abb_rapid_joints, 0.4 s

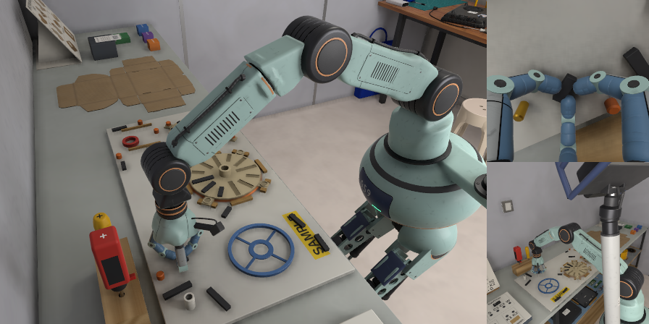R joints -9 49 65 -2 56 -20, 606 98 12, 0 0 -100, 87 49 0, 15, tips 0 -17 132, 13 8 132, -13 8 132. Torso joints 224. Base. Camera 644 650 678, -25 -76 -60, -95 32 0
MoveAbsJ [-8.8,49.5,65.0,-1.7,55.7,-19.9], vmax, fine, tool0;
g_MoveTo 15.4;
Set_thumb [0.0,-16.8,132.3];
Set_index [12.7,8.0,132.1];
Set_middle [-13.0,8.1,131.9];
Set_torso [223.9];
Set_base [0.0,0.0,0.0];

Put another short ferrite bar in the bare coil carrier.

MoveAbsJ [-5.3,44.1,69.3,1.7,57.3,-33.0], vmax, fine, tool0;
g_MoveTo 0.1;
Set_thumb [0.0,-13.9,131.1];
Set_index [10.7,6.0,130.1];
Set_middle [-11.0,6.1,129.9];
Set_base [-0.1,0.0,0.0];
